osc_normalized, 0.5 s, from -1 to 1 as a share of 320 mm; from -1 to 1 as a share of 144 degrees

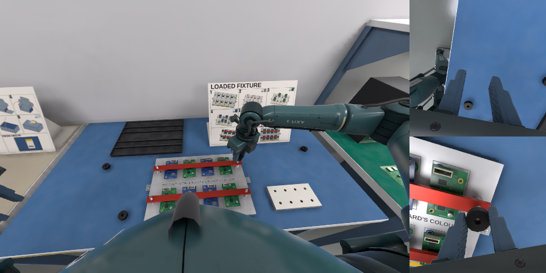R 422 -178 85, 1 -1 -100, 47 -89 1, 28. L 262 447 188, 0 0 -100, 100 -2 0, 32. Base. Camera 109 -8 536, 70 -7 -72, -10 -99 0

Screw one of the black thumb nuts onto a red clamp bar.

[-0.002, -0.003, -0.013, 0.003, 0.001, 0.003, 1.00, 0.000, 0.000, 0.000, 0.000, 0.000, 0.000, 0.43, 0.000, 0.000, 0.000]
